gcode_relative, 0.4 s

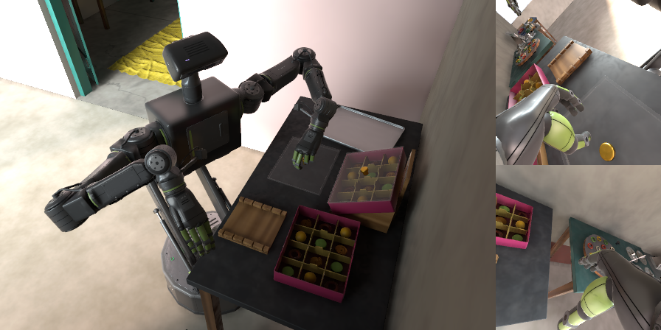R 423 -250 238, 0 0 -100, 100 0 0, 96, tips 15 -12 123, 21 106 124, 4 106 125, -13 107 122, -28 104 102. L 274 291 66, 0 -1 -100, -27 96 -1, 37, tips 15 -21 124, 24 -73 125, 6 -73 125, -10 -40 66, -22 -39 59. Base. Camera 985 -504 1053, -58 44 -69, 61 79 -2

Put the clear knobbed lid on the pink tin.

T2 G91 G1 X-6.0 Y13.2 Z9.2 A0.0 B0.0 C-0.5 S36.9
